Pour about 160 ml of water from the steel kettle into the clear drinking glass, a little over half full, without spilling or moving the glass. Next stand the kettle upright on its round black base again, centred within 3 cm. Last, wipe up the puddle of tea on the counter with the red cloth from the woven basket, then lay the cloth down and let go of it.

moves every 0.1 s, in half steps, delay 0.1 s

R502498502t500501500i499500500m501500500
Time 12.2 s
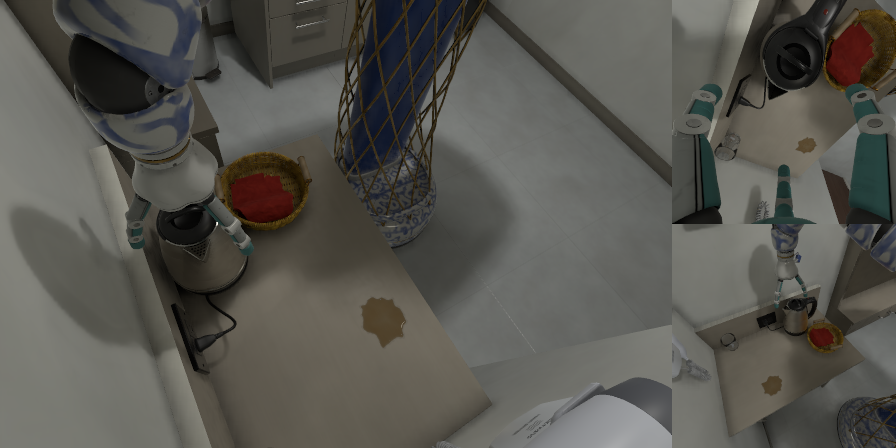C562 R463614307500600500588500548142t500418647i571541647m429541647e492551366

R500496502495504495500t500512500i490494500m510494500
R496494501488510486500e468508520
R489492502482518478500t500511499i491495499m509495499
R486490501477524471500t500507499i491495499m509495499
R487490502473526469500t500506500i490495500m510495500e450508550
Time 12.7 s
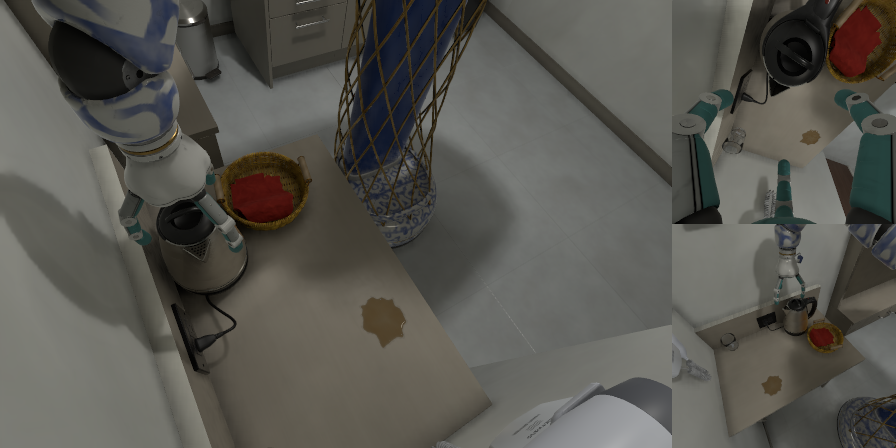C562 R462613307508599493590496542122t500431647i560535647m440535647e489551368

R487490506473526469500t500505500i490494500m510494500e449514555
R484490507473524470500t500505500i489494500m511494500e444526561
R484490509473524470500t500507500i490494500m510494500e447530563
R483492513473524470500t500508500i490494500m510494500
R484492517473524469500t500509500i490494500m510494500
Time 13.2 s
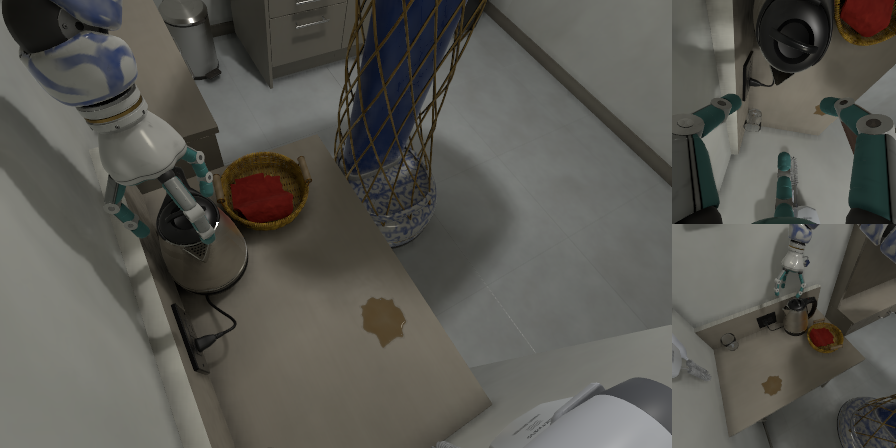C562 R459611307526592472594482527093t500440647i545526647m455526647e478554380

R484492519471524468500t500509500i496497500m504497500
R484490521471526468500t500509500i496497500m504497500
R483490523472526466500t500508500i497498500m503498500
R485490526472526466500t500502500i495498500m505498500
R487492528470528466500t500510498i484491496m516491496
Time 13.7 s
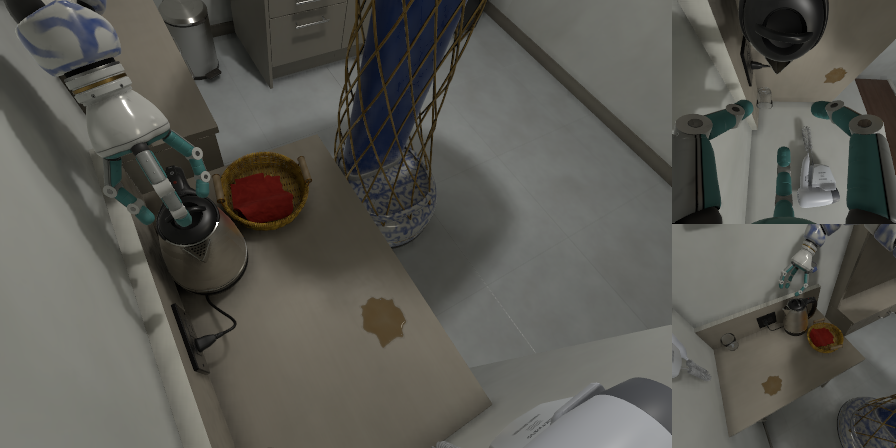C562 R456609310539577449592464516072t500453647i537521647m463521647e471561395

R488494530472528466500t500505500i499500500m501500500
R490492533472526466500
R490490531472526466500
R490492533472526466500
R492492533472526466500
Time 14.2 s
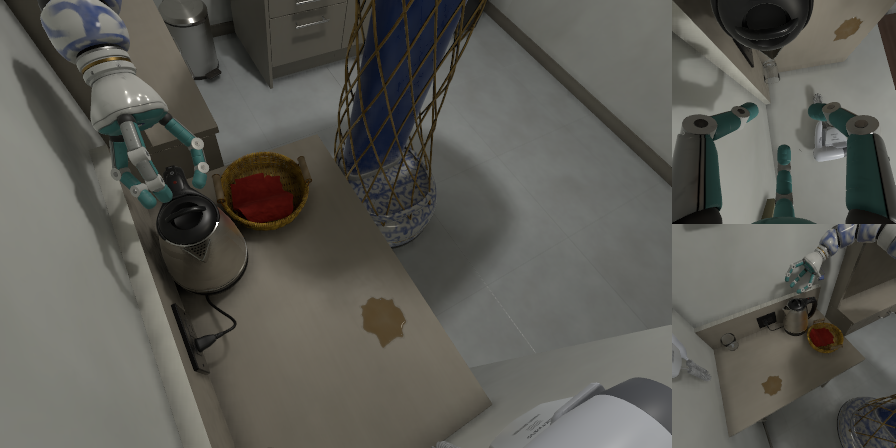C562 R453607315543554428583444508065t500459646i534520647m466520647e469571412

R492490533470528466500
R496494534472526466500
R496496534472526466500
R496494532472526466500
R498496530472526466500
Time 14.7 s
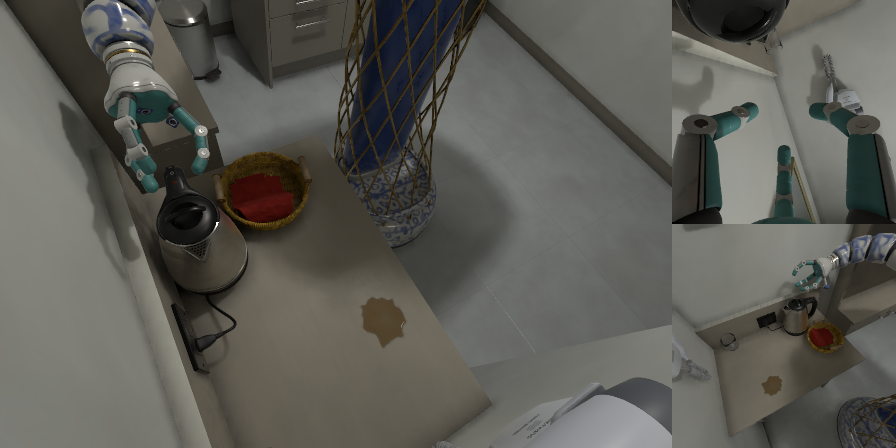C562 R451605321538528412568427506066t500459646i535521647m465521647e473585429

R498500532472526464500
R500500533472526464500
R500500531472526464500
R502504531472526464500
R507506530472524464500
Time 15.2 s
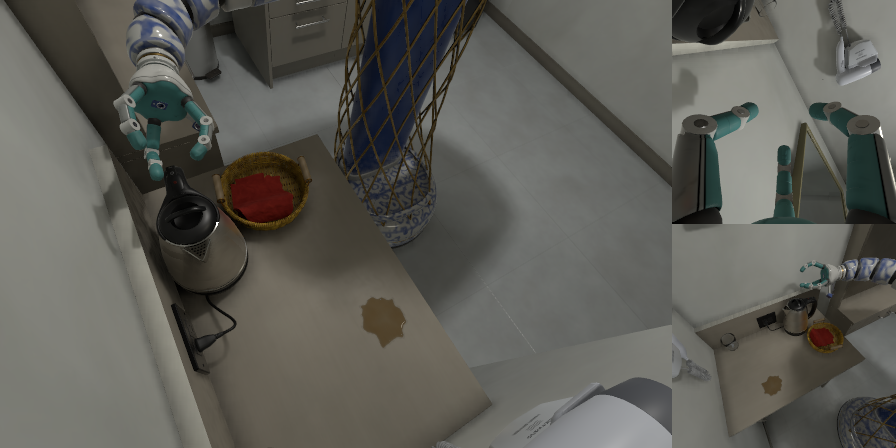C562 R450605327524501403549413511066t500459646i535521647m465521647e482600440

R507504526472524464500
R510504524474524465500
R512508523474524465500
R512508523475524463500e587570502
R515504519474524465500
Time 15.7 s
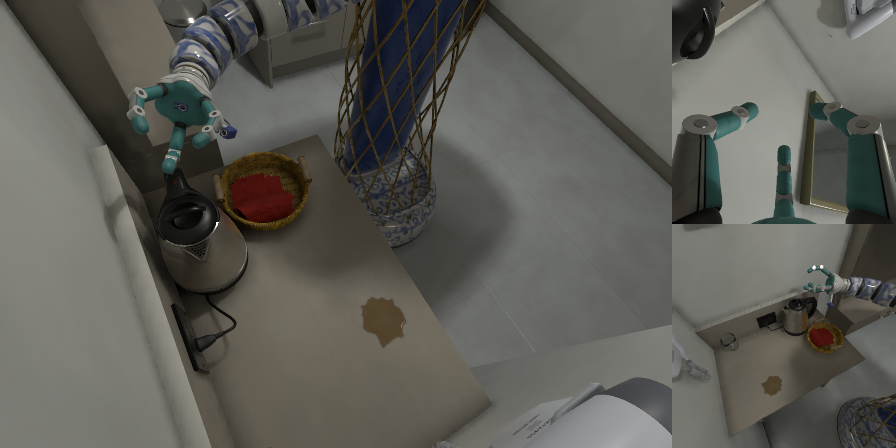C562 R451606333503479402528406521066t500459646i535521647m465521647e497615446

R515504517475524463500
R519506518475522463500
R517506516475522461500
R518502514475522461500
R518500514475522461500
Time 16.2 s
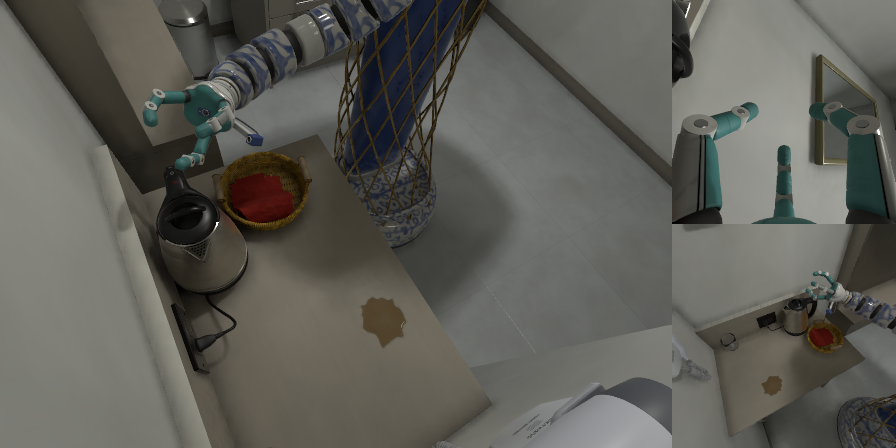C562 R453606336479464409506407536066t500459646i535521647m465521647e516627445

R517504516477522461500
R515502515477520461500
R513502517477518459500
R512502521475518459500
R510506522478516457500
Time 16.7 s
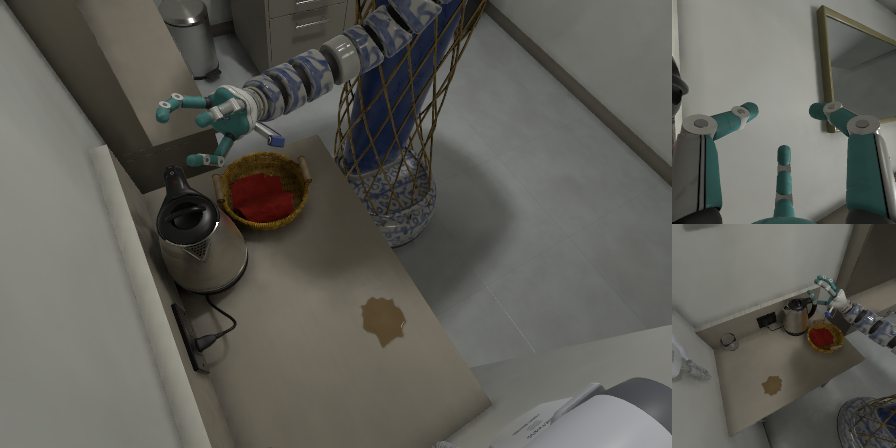C562 R455607340455459421486415552066t500459646i535521647m465521647e536633439

R505510525478516457500
R501512529478514457500
R498520534478514457500
R497528538478512457500
R495540540480512455500
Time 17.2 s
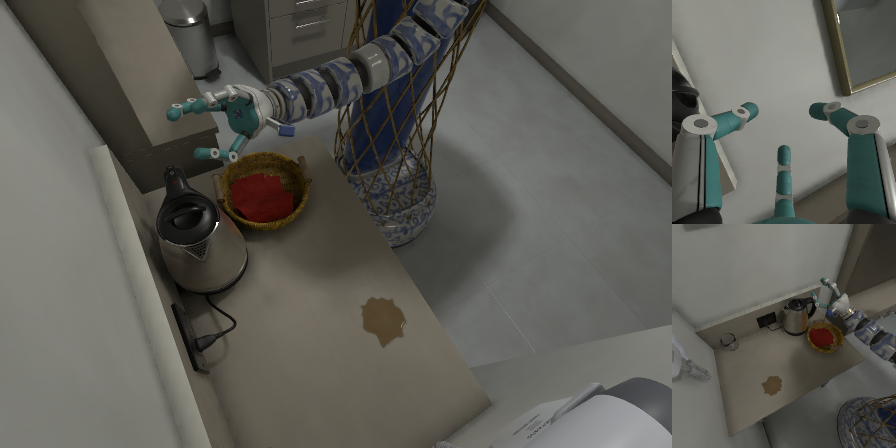C562 R455610346435465433468433567066t500459646i535521647m465521647e553634434

R492548541478510455500
R492560543478508455500
R492570543478506453500
R496578542480504454500
R499582536480504454500
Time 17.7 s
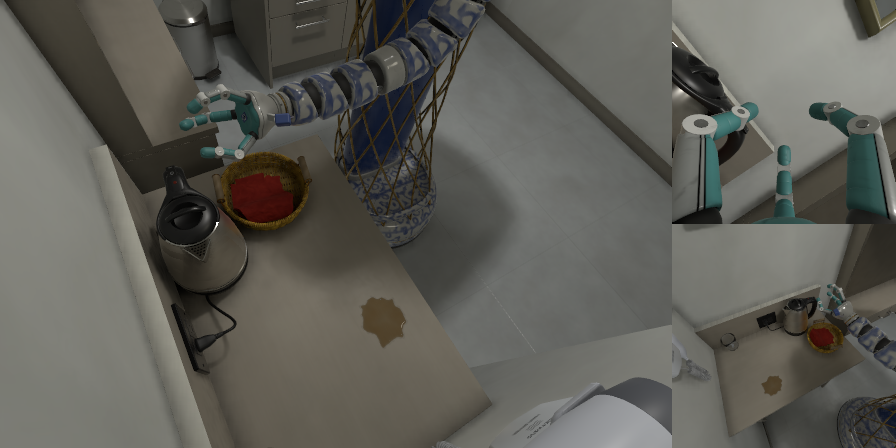C562 R453623354422479442454457578066t500459646i535521647m465521647e562633433

R505582529480502454500
R510572520480502454500
R518554512480500454500
R524534502480500454500
R529512495482500458500
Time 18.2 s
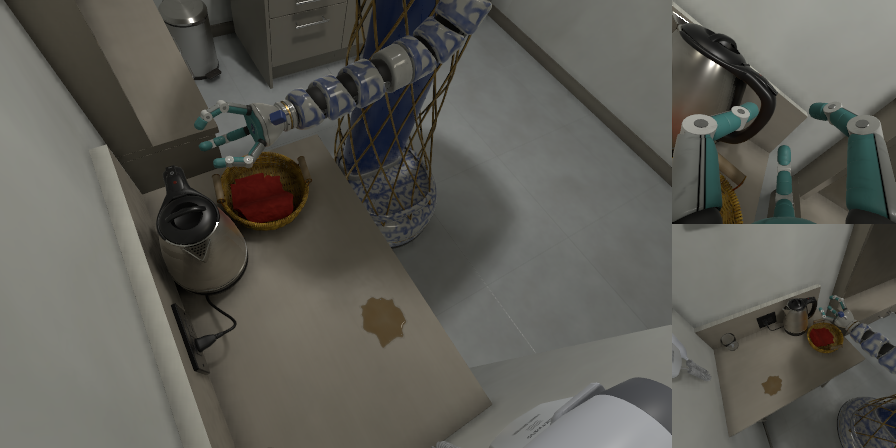C562 R454639359417498444445486582066t500459646i535521647m465521647e567634436

R528502491484500464500
R522500494488498475500
hold
hold
hold
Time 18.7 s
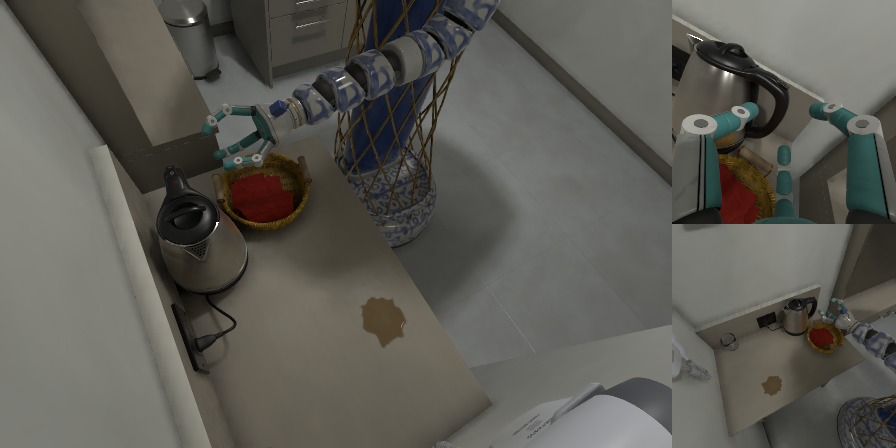C562 R458640358418509443443505582066t500459646i535521647m465521647e571631436

hold
hold
R502498502
R504496503
hold
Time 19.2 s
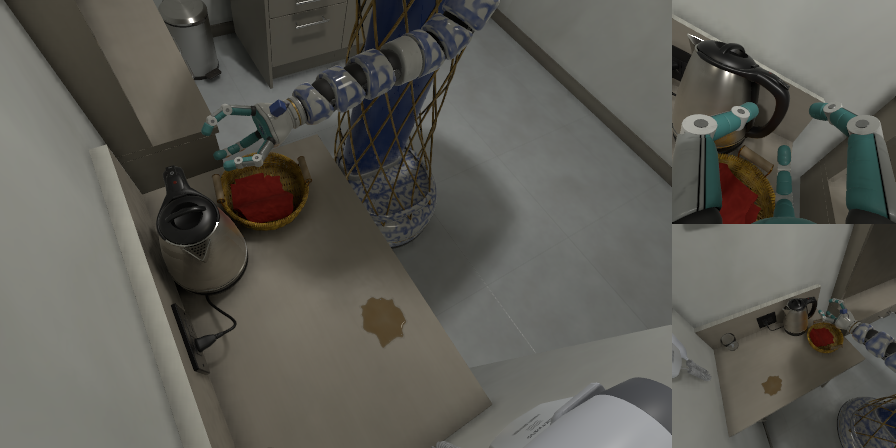C562 R458640358418510443443505582066t500459646i535521647m465521647e571631436

hold
R502500502
hold
hold
Rt500502500i502501500m498501500
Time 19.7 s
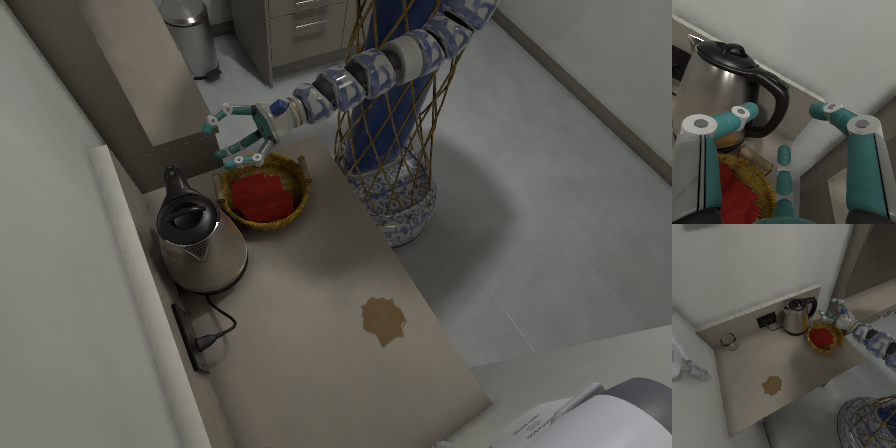C562 R458640358418510443443505582066t500459646i535521647m465521647e571631436

Rt500513501i506503500m485509500
Rt500513501i505503500
Rt500514500i504502500m486508500
Rt500509499
hold
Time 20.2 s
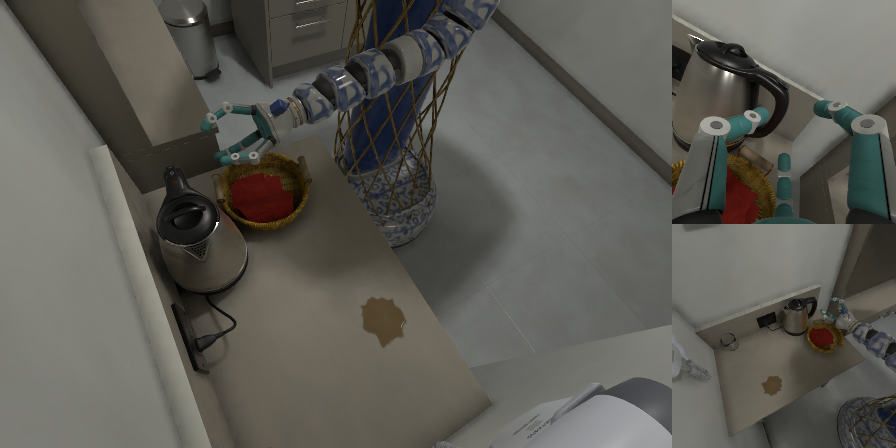C562 R458640358418510443443505582071t500473647i540523647m450529647e571631436

hold
hold
hold
hold
R494500497
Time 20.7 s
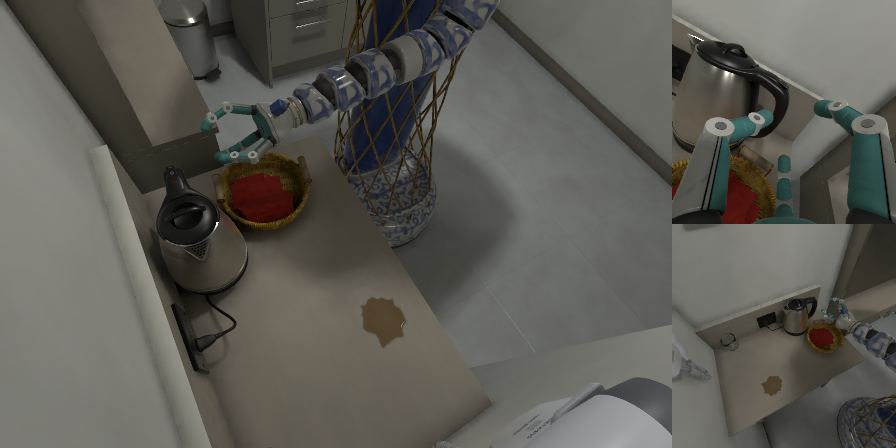C562 R458640358418510443443505582070t500477646i540523647m448530647e571631436

R487504492500502500500
R475510483
R464516477
R455518471
R449520468500502500500
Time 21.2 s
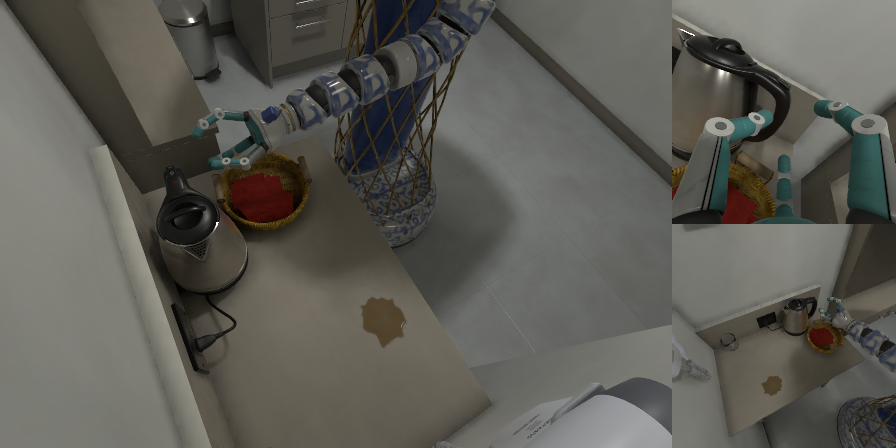C562 R454642355418509444444505583070t500477646i540523647m448530647e568631433

R449522466
R453520469
R459520472
R466524477
R474528485
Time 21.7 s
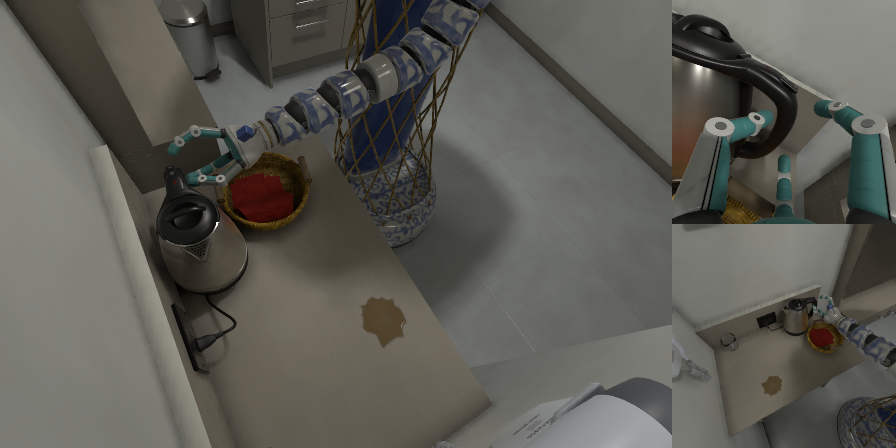C562 R443647348417509444445505583070t500477646i540523647m448530647e558633425

R482528488
R487528493
R493522495
hold
Rm498499499
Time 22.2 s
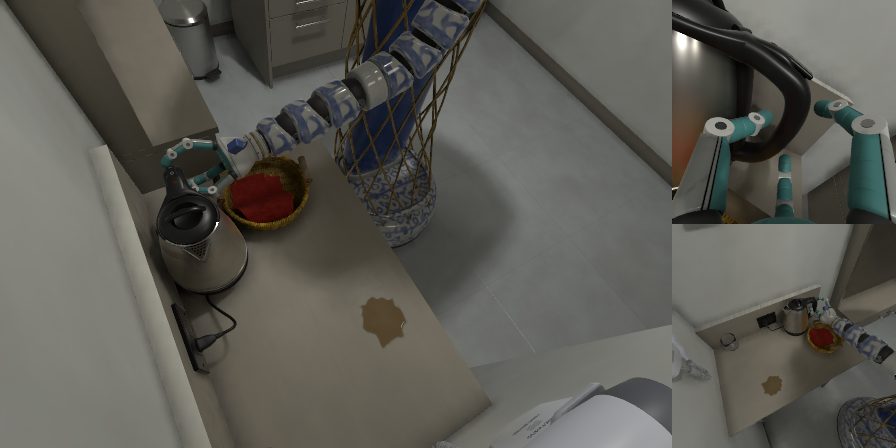C562 R440653346417510444445505583070t500477646i540523647m450531647e552635423

R502502500m496498499
Rm494497498
Rm491498498
Rm490498498
Rm491500498
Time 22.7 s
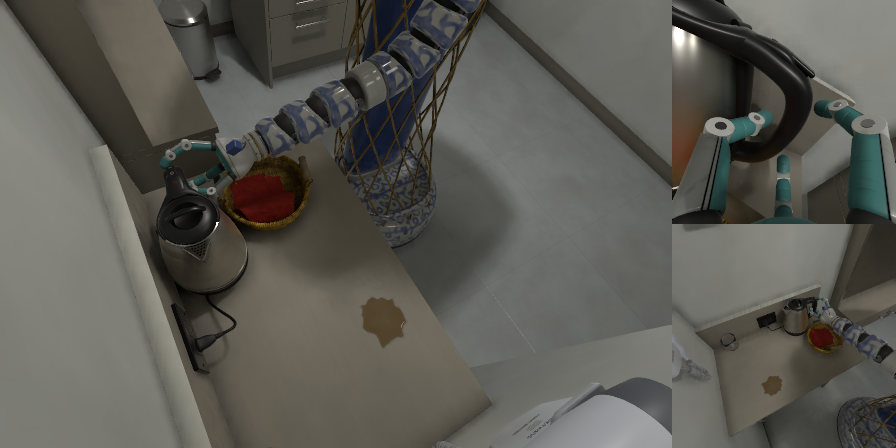C562 R439653346418510444444505583071t500477646i540523647m447528646e551635423

Rm495502499
Rm500504501
R504498501m506505502
R502494500498500502500m510504502
R500492500498498502500m513501502
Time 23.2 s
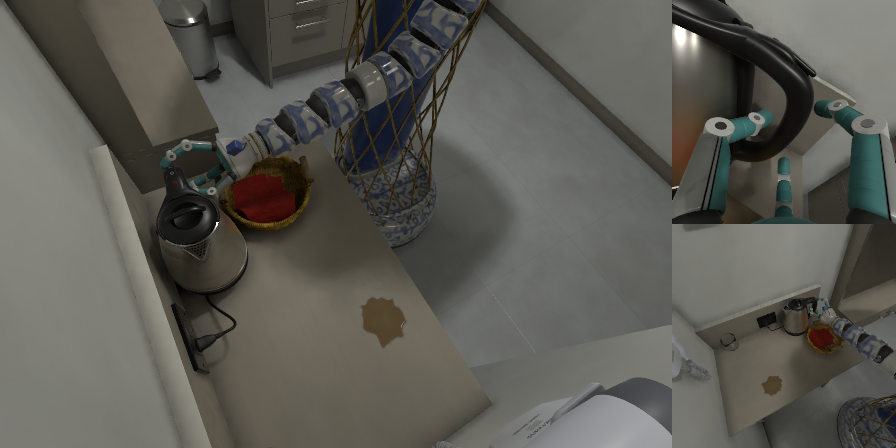C562 R439653346418510444444505583073t500477646i540523647m446533647e552635423

Rm505498501
Rm498496499
R502496502500500500500m495497499
Rm495498499
hold
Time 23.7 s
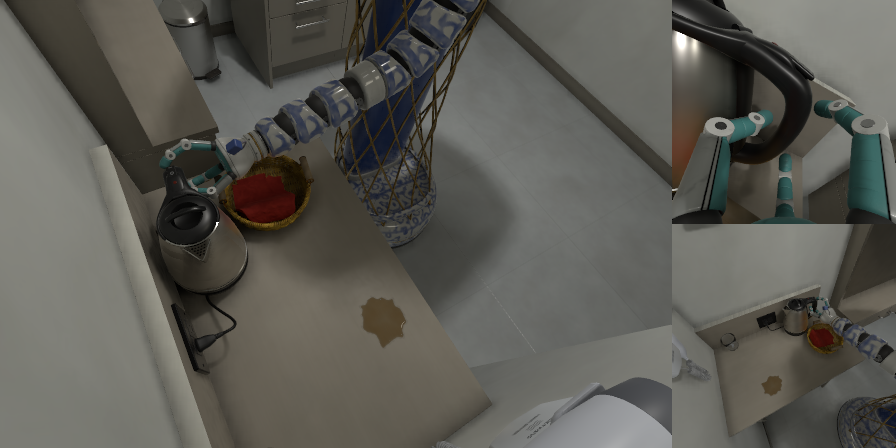C562 R439653346418510443444505582069t500477646i540523647m450530647e551635424

Rt500509501i489494500m506495499
Rt500510501i490494501m507496500
Rt500511500i490494501m507496500
Rt500513497i490494500
Ri489494499
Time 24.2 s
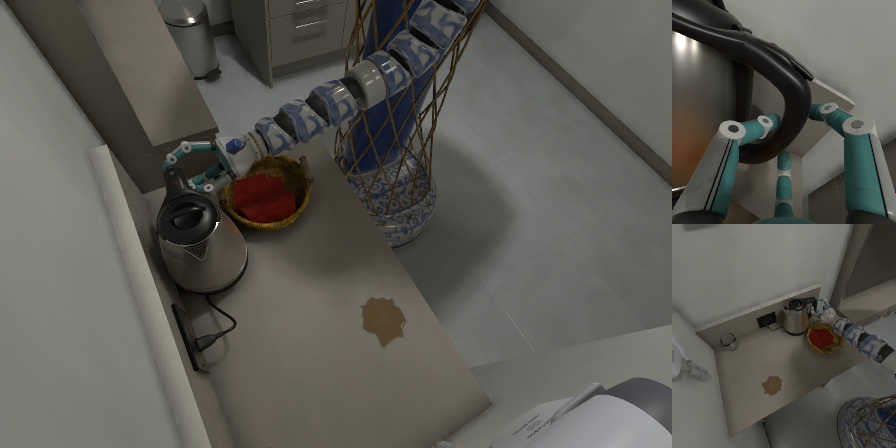C562 R439652346418510443444505582052t500487647i532519648m455526647e551635424

Rt500517494i490493498
R500500502t500518492
Rt500520490
Rt500522486
Rt500523484
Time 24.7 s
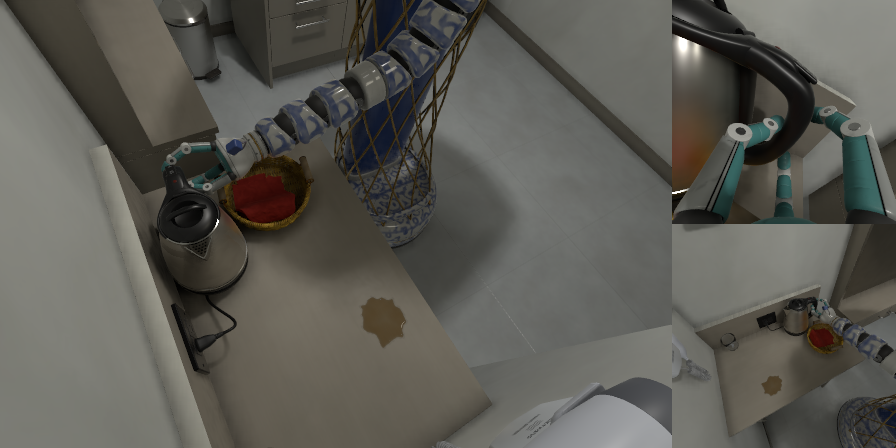C562 R439652345418510443444506582047t500493647i529522648m456525647e551635423

Rt500522484
hold
Rt500500499
Rt500499501m500497500
Rm500496500
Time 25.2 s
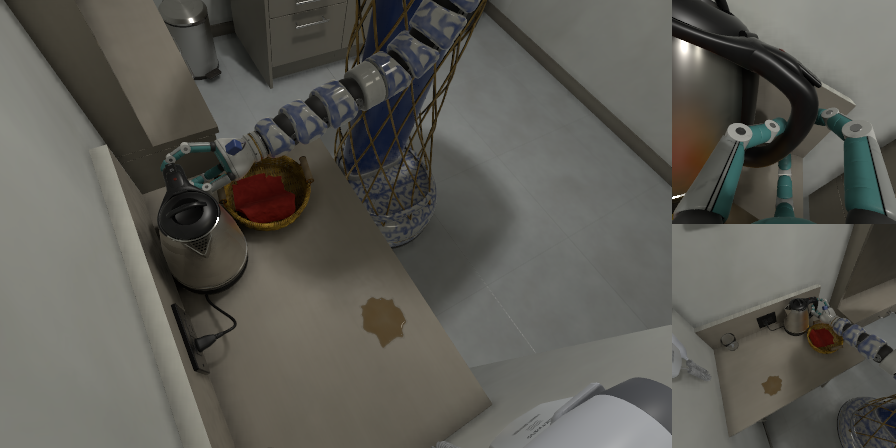C562 R439652345418509444444506583047t500494645i529523648m456526647e551635423

Rt500504499m500498500
Rt500508497m501500500
R504496499500500500500t500511495m501501500
R505494497496502497500t500514493
R507486493493502495500
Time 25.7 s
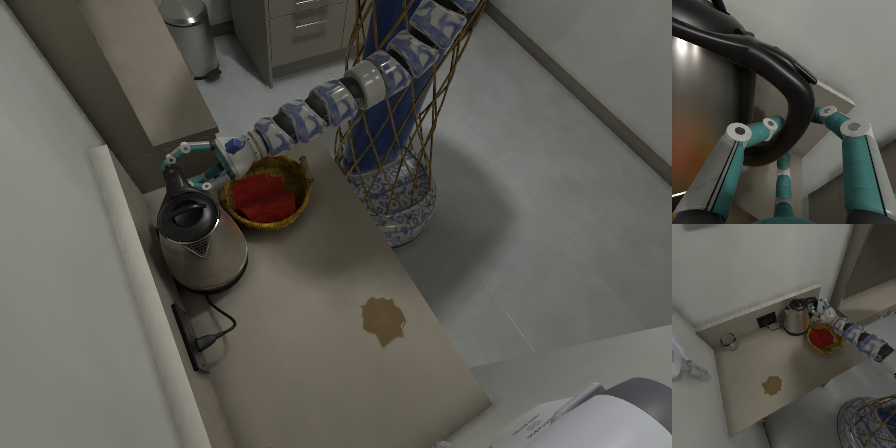C562 R439652345418510443444506582047t500493647i529522648m456525647e551635423

R508480491490502490500
R508478489484502487500t500502498
R508482491479504484500t500503497m501494500
R505488493471504480500t500504495m502489499
R505490495468506478500t500507494m504484499
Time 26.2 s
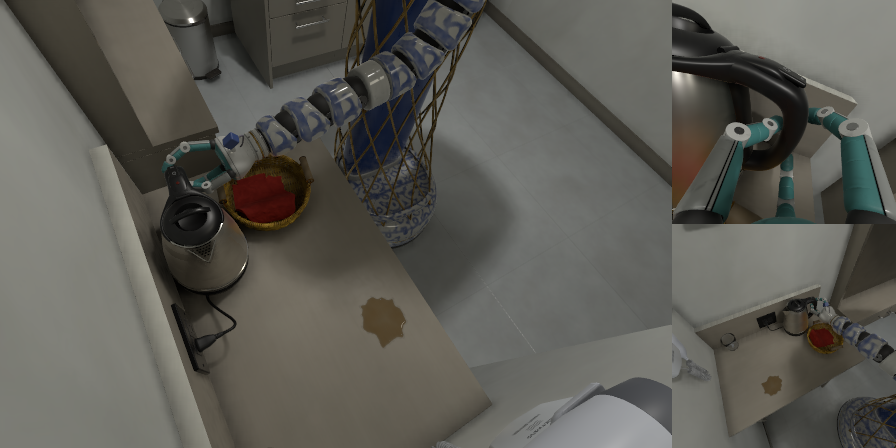C562 R440649344418511444447519583048t500491646i526519648m455531647e553633421

R503490494464506477500t500511493m506482499
R502488498464506477500t500517492m509481499
R502486500462504476500
R502482502464504477500
R502478502467504480500m495489501
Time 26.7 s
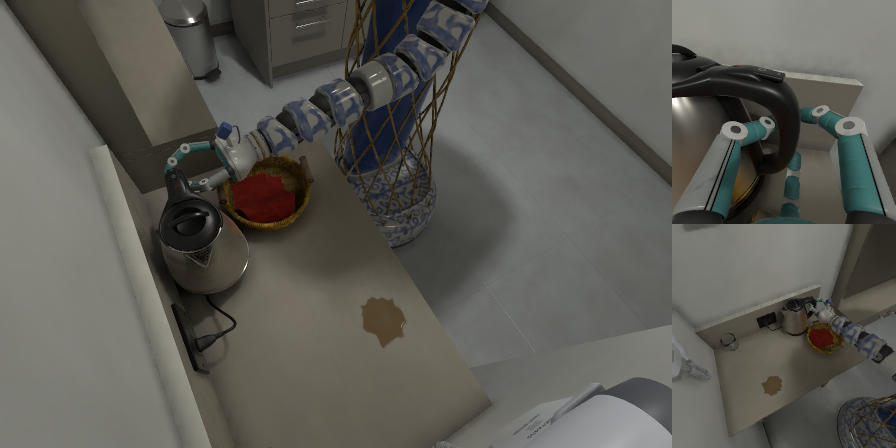C562 R441649343418512445455545577046t500488647i525514647m464540645e554633419

R501472504472504485500m494490501
R499462504480502490500m492491501
R499452504m491491502
R499452504m491492502
R502458502488500498500m490492502
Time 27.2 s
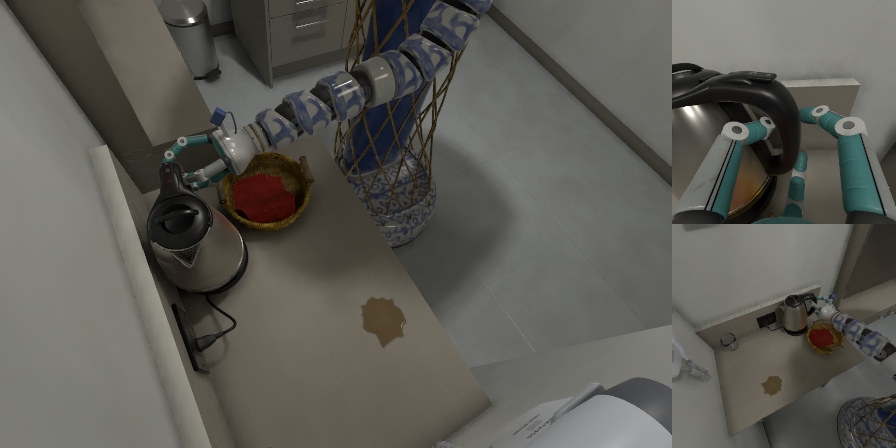C562 R441643343418513445460556573047t500489647i524514647m469545643e556631417

R502472502
hold
hold
hold
R507492495490502498500
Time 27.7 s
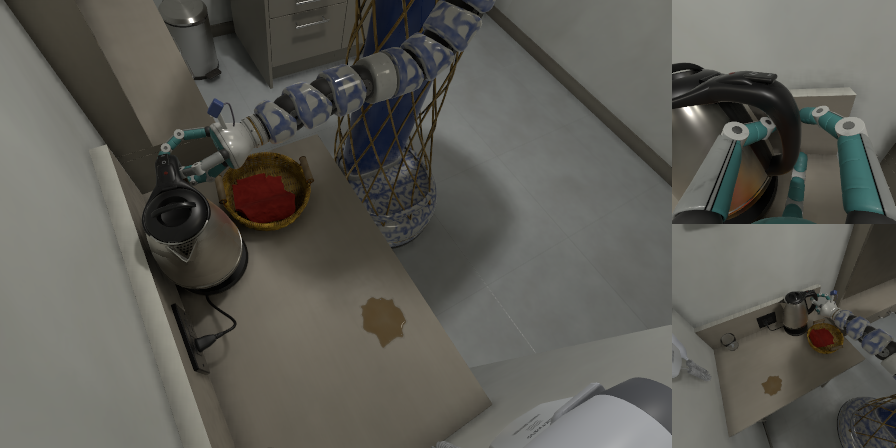C562 R441639343418512444460556572047t500489647i524514647m468545643e556630417

R512490490
R523488478492504499500
R531486465496506501500
R545484447498510502500
R555480435497510504500
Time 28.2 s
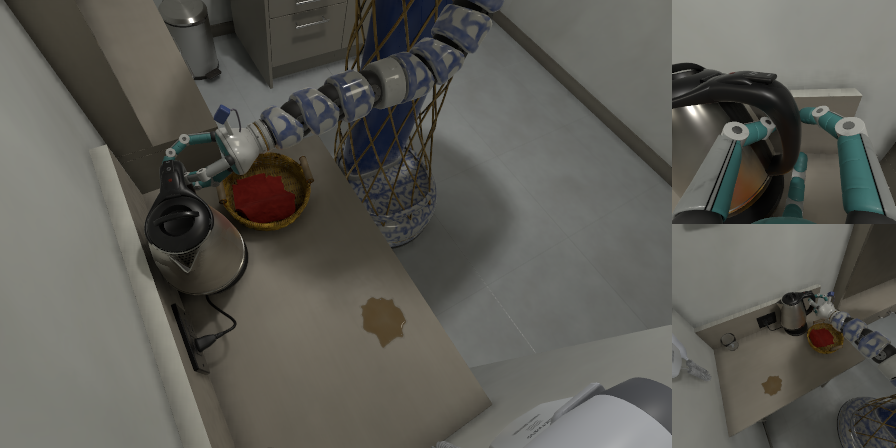C562 R444639339416513447461554574047t500489647i524514647m468545643e560628411

R564478422499512504500
R571478416501512506500
R574478412501512504500
R574474412501512506500
R574476410501512506500
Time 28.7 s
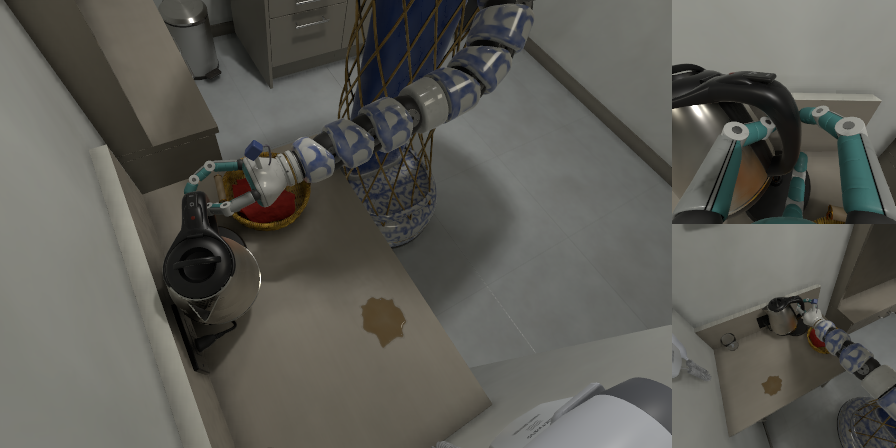C562 R457635323411512456466546582047t500489648i524514647m469545643e575615389

R575476404499512506500m493491503
R579482397497510504500m491492504
R503498496500500500500m489493504
R486510510496494497500m483496503
R472514517488492498500i497498499m479499503
